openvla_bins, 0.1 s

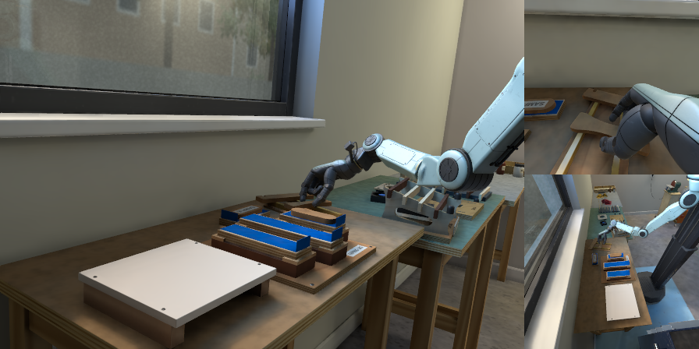R 151 80 1391, -50 85 -18, -59 -18 78, 22, tips 20 28 148, 20 84 150, 8 52 90, -13 48 80. Base. Camera 304, 8 -98 -18

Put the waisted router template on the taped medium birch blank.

128 129 128 128 128 128 48 128 128 128 128 128 128 128 128 128 128 128 128 128 128 128
